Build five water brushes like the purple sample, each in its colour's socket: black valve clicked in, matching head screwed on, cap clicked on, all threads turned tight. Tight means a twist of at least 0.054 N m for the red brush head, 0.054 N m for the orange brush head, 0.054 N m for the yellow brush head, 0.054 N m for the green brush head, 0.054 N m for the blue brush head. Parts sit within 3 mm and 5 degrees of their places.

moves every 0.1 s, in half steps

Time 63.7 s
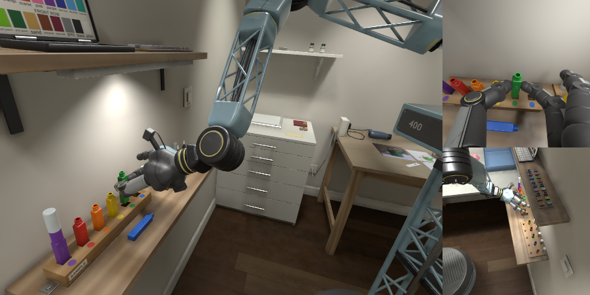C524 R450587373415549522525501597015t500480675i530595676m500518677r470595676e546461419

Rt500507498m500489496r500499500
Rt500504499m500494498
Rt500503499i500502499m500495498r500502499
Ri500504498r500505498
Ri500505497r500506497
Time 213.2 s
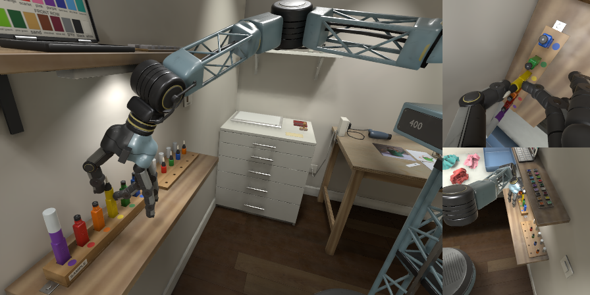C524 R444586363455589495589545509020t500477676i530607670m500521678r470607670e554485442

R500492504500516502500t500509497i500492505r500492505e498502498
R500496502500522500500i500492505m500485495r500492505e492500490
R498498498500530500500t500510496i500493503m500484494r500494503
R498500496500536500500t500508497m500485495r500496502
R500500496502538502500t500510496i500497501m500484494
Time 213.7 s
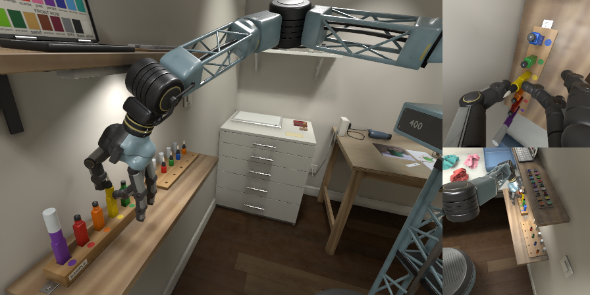C524 R444585364456589506589545487019t500478675i530597675m500520678r470598675e552484439

R498500498502536502500t500511496i500498501m500481493r500497501
R498500498500526502500t500514495m500477491
R498500500500514500500t500516494m500474489
Rt500518493m500472488
Rt500519492i500499500m500470487
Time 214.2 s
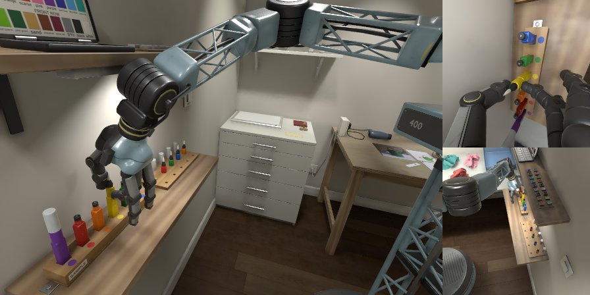C524 R444585363457589513586545474017t500479675i530595676m500519677r470595676e549483434

hold
R500500500500502502500
R498500500500510502500m500471487
R498500500500520502500
R498500498502528500500
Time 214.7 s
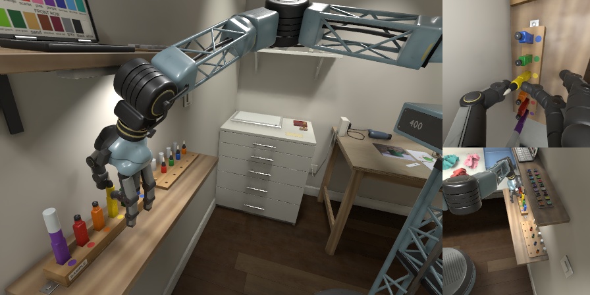C524 R444585363458589516583545467017t500479675i530594676m500518677r470595676e548484433

R498500498502532500500
R498500498500534502500e482512474
R498500500500530502500
R498502502500518502500
R498502504502508502500
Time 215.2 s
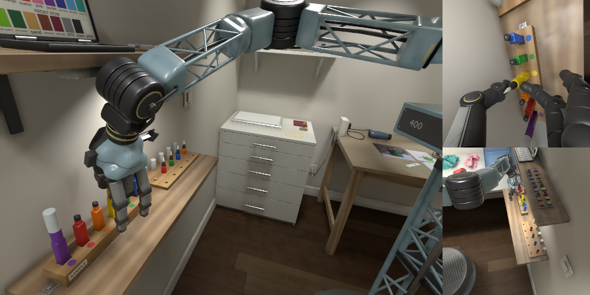C524 R444585363463590525574544450016t500479675i530594676m500518677r470595676e544485427

R498502504
hold
R500500500500500500500
hold
Rt500519492
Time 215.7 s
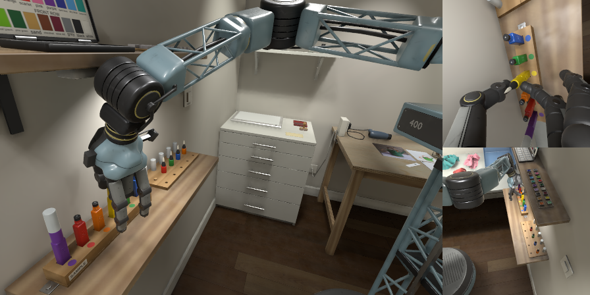C524 R444585363464590525574544449015t500480675i530594676m500518677r470595676e543485426

hold
hold
R500500500500500500500
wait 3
Rt500512495m500480492
R498502504502500504500t500503499m500495499
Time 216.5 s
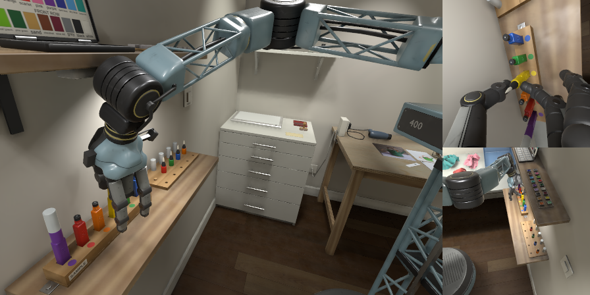C524 R445585362465590525575543449015t500480675i530594676m500518677r470595676e543485426

R496502506502500506500t500499500m500501500
hold
Rt500499500m500501500
Rt500499500
Rt500498500i500502499m500501500r500502499
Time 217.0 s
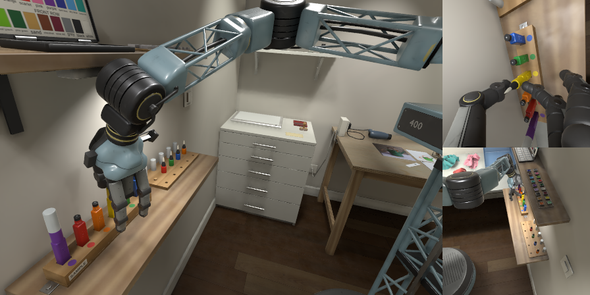C524 R444585363463589525574545450020t500478675i530594676m500521678r470595676e544485427

Rt500497500m500502500
hold
Rm500502499
R500500500502496498500i500506497r500506497
R500500500506482496500t500499500i500517491m500501500r500515492
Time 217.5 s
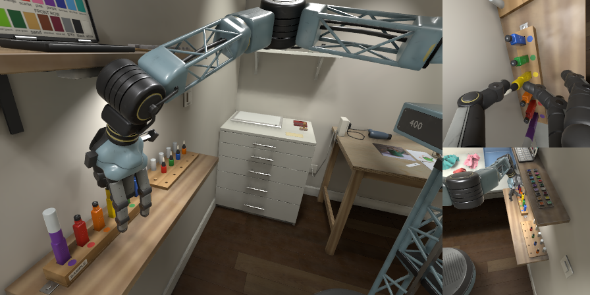C524 R444585363463589526575545452025t500475675i530599674m500524677r470599674e544485427

R500500500510466494500t500498500i500520488r500520488
R502500500514450490500i500516490r500518488
R502500502518440488500i500512491r500514490
R502500500520436488500i500509493r500509493
R502502500520436490500i500507494e508486510
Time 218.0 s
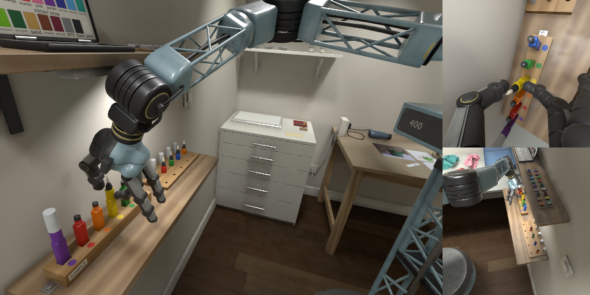C524 R444585363460589521590542493027t500474675i530620661m500524678r470622659e545480428

R500500500520436490500r500502498
R500502502522438490500r500501499
R500500502522438492500i500501499
R502500500520440492500t500502500m500499500e510486510
R502500502516448494500t500504500m500496500
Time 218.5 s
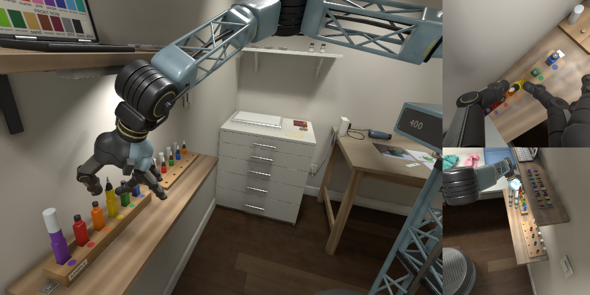C524 R444585363457589514579530553027t500474675i530624657m500524678r470624657e547476430

R502502502512460496500
R500500500508478498500t500504500m500496500
R500500500500498500500t500504500m500496500
R500500500488524502500t500499500m500499500
R500500502476548506500t500503499i500498502m500494498r500498502
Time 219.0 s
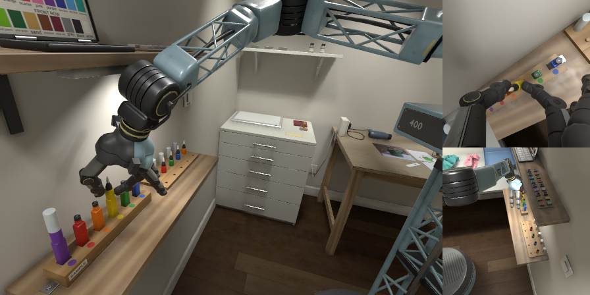C524 R444585363457589512578530555020t500477676i530624657m500520678r470624657e548475431

R500500500468566510500t500506498i500496504m500489496r500494505e502530514
R500500498464576512500t500509497i500493506m500487495r500493506
R500502496460580512500i500492506m500487495r500492506
R498502494458582512500t500508497i500492506m500486495r500492506
R498502488458582512500i500492506r500492506e504546516
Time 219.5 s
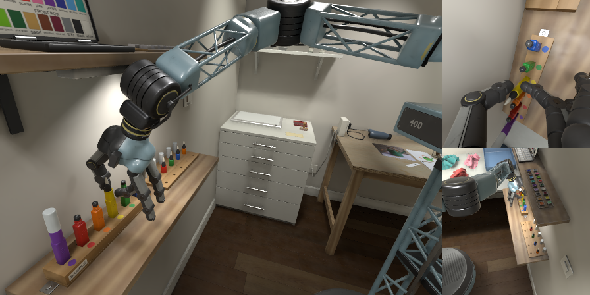C524 R445585366457589513588545483012t500483674i530615664m500519677r470614665e549483435

R496500482462572512500i500492505r500492505
R498500496506486498500t500503499i500492505m500487495r500492505 B500500500
Rt500503500i500492505m500489497r500492505
Ri500492505m500490497r500492505
Rt500504499i500492505r500493504
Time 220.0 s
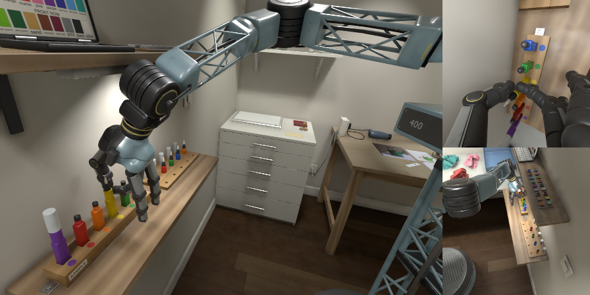C524 R445586367458590514588544482000t500486673i530603672m500508674r470602673e549484436

Rt500505499i500491504m500494498
Rt500502500i500493503m500497500
Rt500500501m500500501r500498501
Rt500499501i500501500m500502501r500499500
Rt500499501i500506498m500503501r500502498
Rt500498501i500510495m500504502r500507496
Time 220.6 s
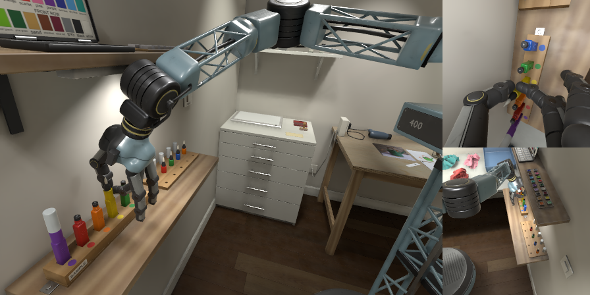C524 R445585367457589513588544481001t500485675i530598675m500509675r470598675e550484436

Ri500511494r500510494
R500500500500500500500i500511493r500511494
Rt500501500i500509494m500501501r500509494
Rt500501500i500507496r500507496
Rt500499500i500504497m500502500r500504497
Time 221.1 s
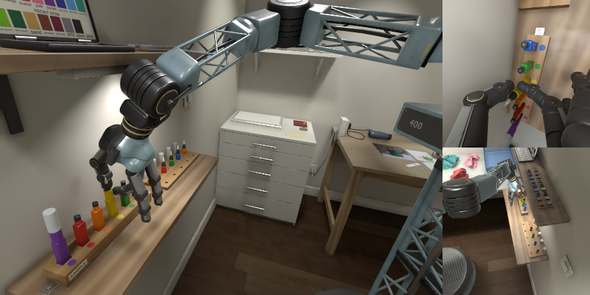C524 R445585367457589513588545481005t500484675i530611667m500512677r470611667e550484436

Rt500501500m500499500r500503498
Rt500499500i500502498m500502500r500503498
Rt500495500i500507495m500506501r500507495
Rt500492500i500510493m500510501r500509493
Rt500492501i500508493m500509501r500507494
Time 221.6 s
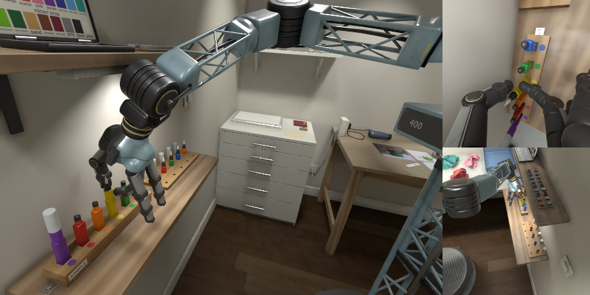C524 R445585366457589513588544481013t500480675i530621661m500517678r470620661e550484436

hold
Ri500503497m500505501
Rm500505501
Rm500505501
Rt500498500m500508502
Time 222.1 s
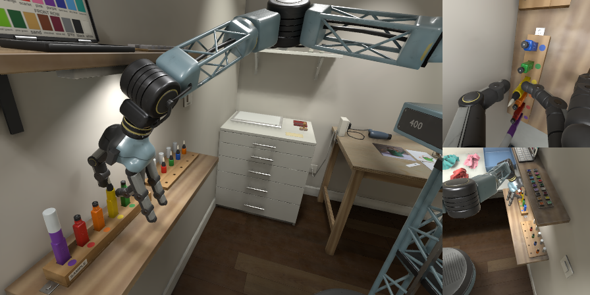C524 R445585367457589513588545481022t500476676i530622660m500521677r470623658e550484436

Ri500504496m500508502
Rm500508502
Rm500508502
R500502494498484500500i500503497m500508502
R498502488496466502500t500502499m500504501
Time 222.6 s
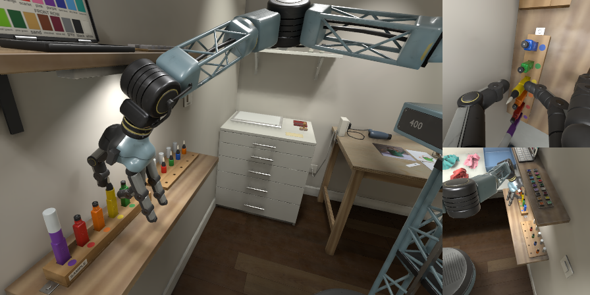C524 R445585366457590513588544482029t500474676i530622660m500526679r470623658e550484437

R498498488496454502500t500505500i500503497m500494500
R498496490494452502500t500505500m500493499
R498496492496466502500t500505500m500493499
Rt500504500m500493499
Rt500502499i500503497m500495498
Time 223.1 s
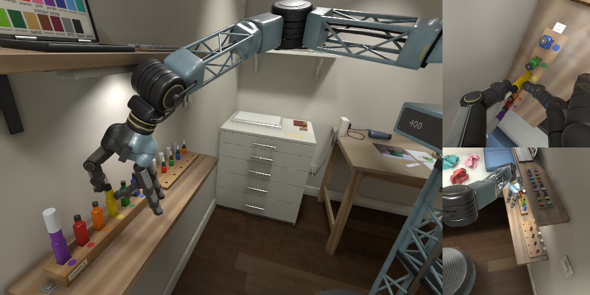C524 R444585364455589496588546510022t500478676i530621660m500523679r470623658e554485442

R500500498t500506497i500501499m500489496r500498501
Rt500509496i500496503m500485494r500494505
Ri500493505r500491507
Rt500509497i500493505m500485495r500493506
Rt500513495i500497502m500479492
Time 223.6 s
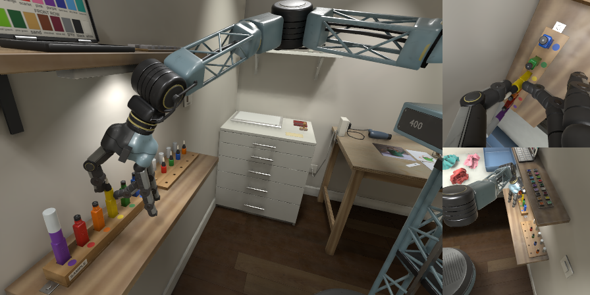C524 R444585363455589496589545510020t500479675i530610669m500522678r470612668e554485443

R500500502498504500500t500520492i500501500m500469486r500499501
R500500504498510500500i500502499r500498501
R500500502500520500500i500501499m500468485r500497502e494502492
R498500498500528502500
R498500496500534502500t500519492i500498501
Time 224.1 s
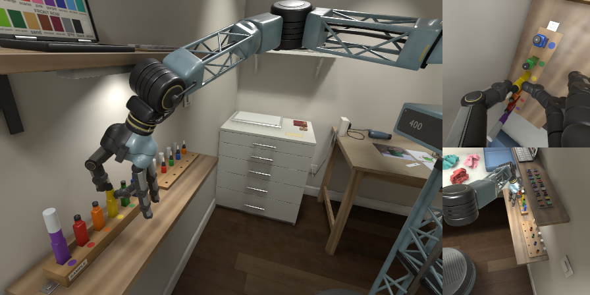C524 R444585364455589499589545501016t500481675i530608670m500520677r470606671e553485441

R498498496500536502500i500496502m500469486
R498498496500538502500
R498500496500532502500i500495503
Ri500495503
R498500498
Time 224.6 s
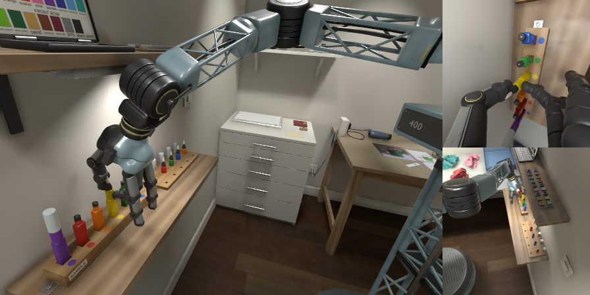C524 R444585364457589512586545475016t500481675i530602673m500520677r470606672e549484435

R498500498500502502500
hold
hold
R498500498500510502500
R498500496500520502500
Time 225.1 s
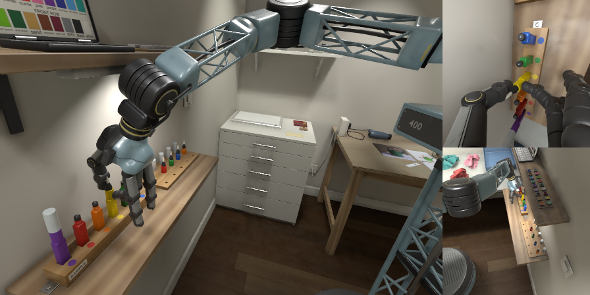C524 R445585364457589513585545473016t500481675i530600675m500520677r470606672e549484435

R496500496500530502500e482510476
R496500494500534502500
R496500494500534502500
R496500496500530502500
R496502496500520502500
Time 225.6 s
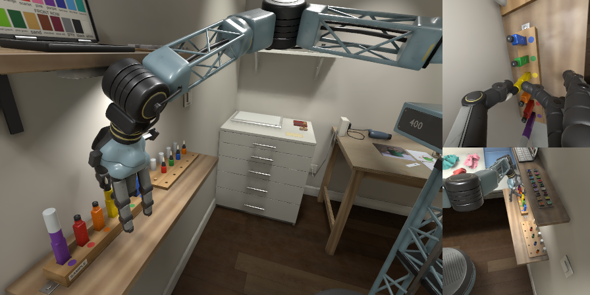C524 R445585364462589524576545453015t500482675i530600675m500520677r470606672e544485428

hold
hold
R500500500500500500500
hold
hold
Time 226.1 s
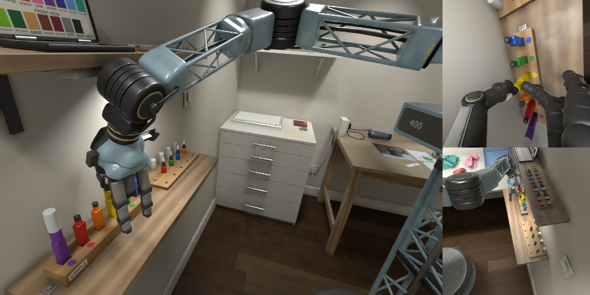C524 R445585364464590525574544450015t500482675i530600675m500520677r470606672e544485427

hold
R500500500500500500500
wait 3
R500500500500500500500
hold
hold
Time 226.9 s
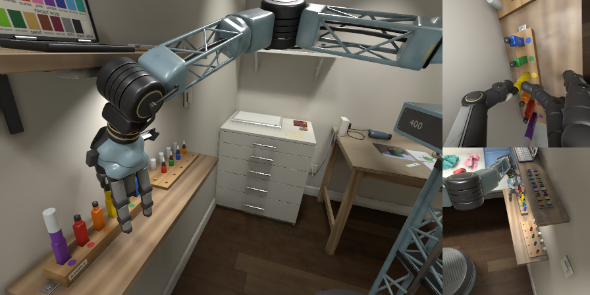C524 R445585364464590525575544450014t500482675i530600675m500519677r470605672e544485427

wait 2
R498500498500500502500t500510496m500483494r500501499
R496502498500502504500t500501500m500498500r500501500
Rt500499500m500501500r500501500
R496502496
R496502498500500502500t500499499m500500499
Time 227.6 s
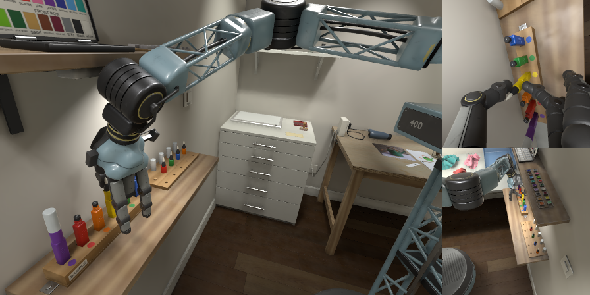C524 R444585363463589525574545450019t500480675i530600675m500522678r470606672e544485427

R498502498t500499500m500500499
Rt500497500m500502500
Rt500497500m500503500
Rt500497499
Rt500498500i500503498m500501500r500503498
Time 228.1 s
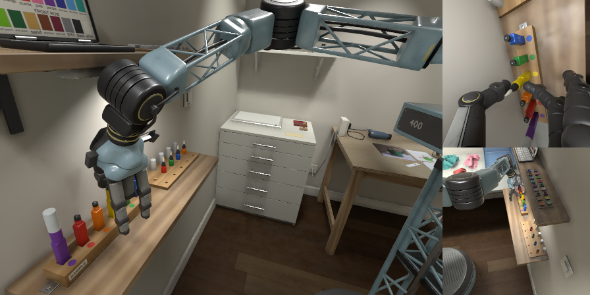C524 R444585363462589525574545450025t500477675i530600675m500525677r470605672e544485427

Rt500497500i500513492r500511492
Ri500519488r500510493
Ri500518487r500515488
Rt500498501i500510492
Ri500505496r500509493
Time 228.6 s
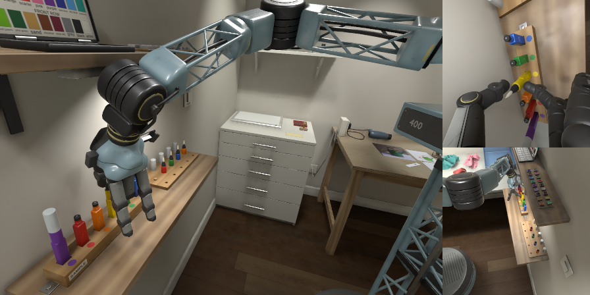C524 R444585363462589525573545450028t500474676i530617663m500525677r470615665e544485427

Ri500505496m500500501r500506495
Rr500505496
Ri500505496r500506495
Rr500505495
Ri500503497
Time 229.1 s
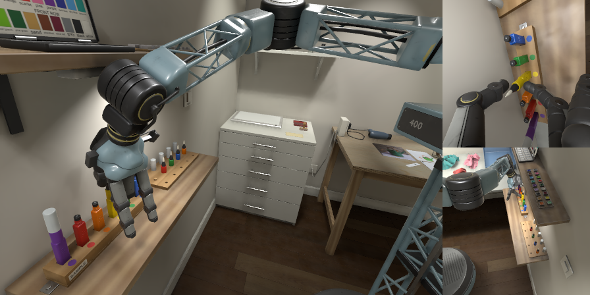C524 R444585363462589525573545450029t500473676i530622659m500525678r470622660e544485427

Rr500503497
Ri500503497r500503497
Rr500503497
Rr500503497
R504498504r500503497
R514490512r500503497
R526482526504498498500t500501499i500503497m500498499r500506495
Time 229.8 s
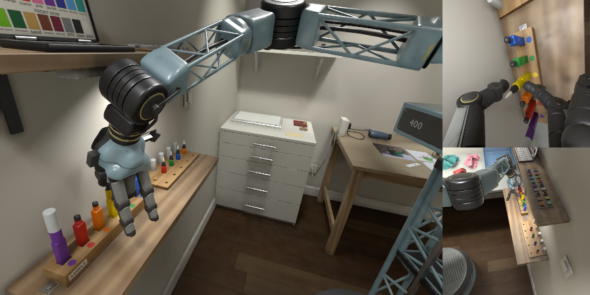C524 R445584364462589525573545450029t500473676i530622659m500525678r470618662e545485428

R538474544512484496500t500501500i500504496m500499500r500503497
R546474562522468492500m500499500
R546482584532454486500r500505496
R542496596540446482500r500503497e538450536
R536514602544442480500r500503497e534464532
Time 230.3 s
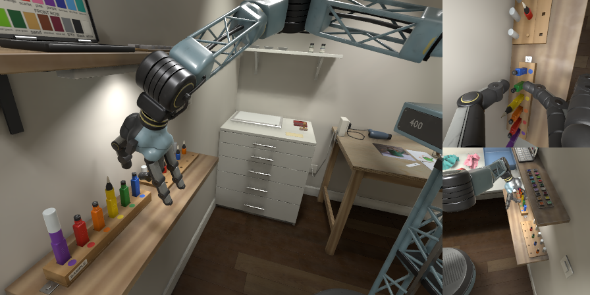C524 R455580381461586533587546484027t500474676i530622660m500524678r470620661e553473438

R534530602544444478500r500505496
R532540602542446476500r500503497
R528546598542446474500r500503497
R526554596544448474500r500505496
R522558592542450474500r500505496e502498502
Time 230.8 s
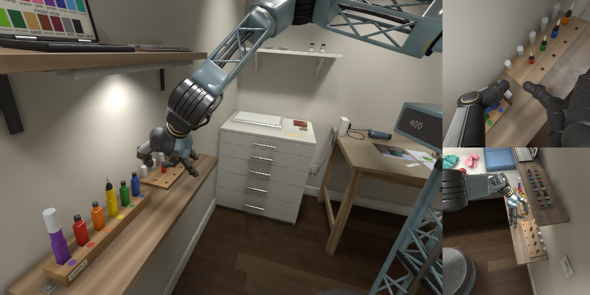C524 R462588404459580543589526537027t500474676i530622660m500524678r470617664e559466442

R516556580538456474500e496506498
R510548566532464478500r500505496
R502534546522476486500
R496522530512488492500
R494510516r500503497
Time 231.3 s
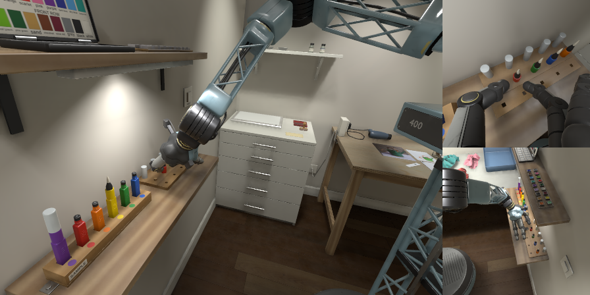C524 R465600422457574551574496568027t500474676i530622660m500524678r470623659e557468441

hold
hold
hold
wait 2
R496502504
R490506510
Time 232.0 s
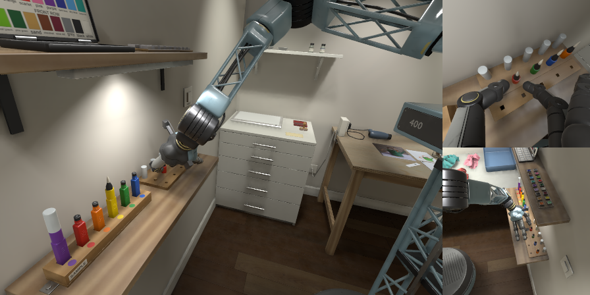C524 R464601423457574552574495567027t500474676i530622660m500524678r470622659e557468441

R486512514
R484512516
R488510514
R492506512
R496504506
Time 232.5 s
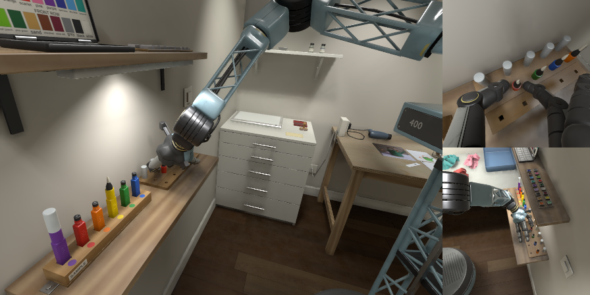C524 R461604427457574552574495567027t500474676i530622660m500524678r470622659e556471441

hold
hold
Rt500504500i500503497m500496500r500502498
Rt500505500m500495500
Rt500505500m500494500
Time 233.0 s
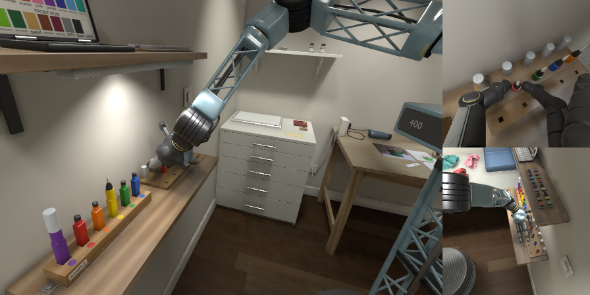C524 R460604427457574552574495567022t500476676i530621660m500521678r470622660e556471441

Rt500502500m500499500
Rt500502499i500502498m500496499r500502498
Ri500501499r500500499
Rt500503499i500499500r500499500
hold
Ri500501499r500502498
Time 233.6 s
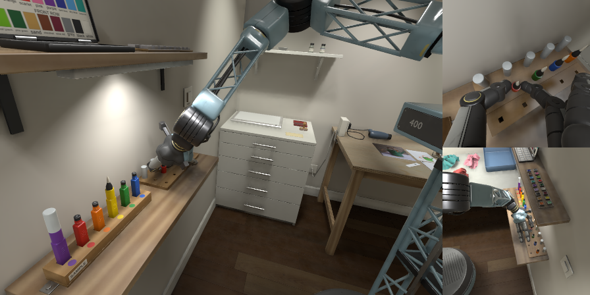C524 R460604427457574552574495567017t500479676i530616664m500519678r470616664e556471441

hold
Rt500502500
R500498500
R500488500
R502476496
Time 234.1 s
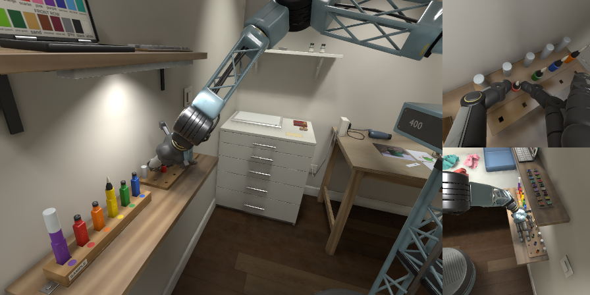C524 R460603427457574552574495567017t500479676i530616664m500519678r470615665e557471441

R508468476
R514466450500502500500e494476482
R520470414500508500500e478484464
R524476386500514498500e464494448
R522478372500520498500e452502432
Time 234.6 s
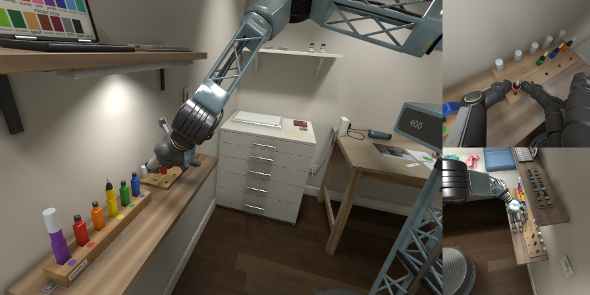C524 R465596412460575553577496564017t500479676i530616664m500519678r470615665e554466435

R516474372500524498500e450506426
R508470374498526498500
R498464372498528498500
R486460372500530500500
R476456374502532500500e448522394
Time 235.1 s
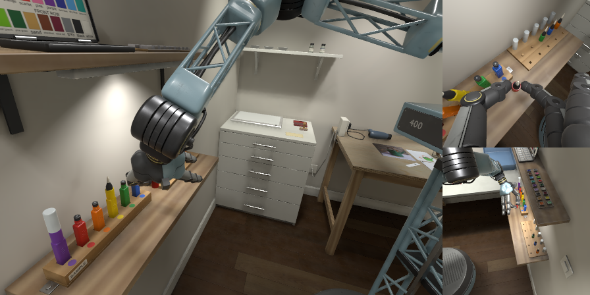C524 R466587377475575561590496543017t500479676i530616664m500519678r470615665e541467414

R462456380502532500500
R448458388502530500500
R434466398502528500500
R424472408502524500500
R420484424502516502500
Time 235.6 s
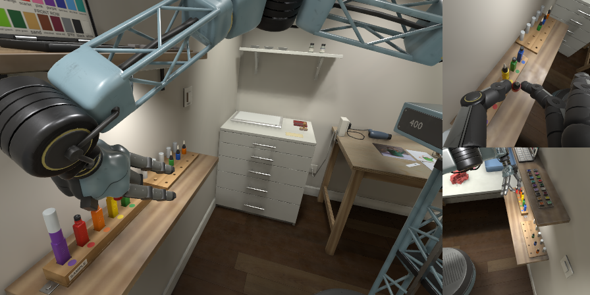C524 R451578351492575566598494519017t500479676i530616664m500519678r470615665e530476385

R420494440
R438508462
R458514482
R478512496
hold
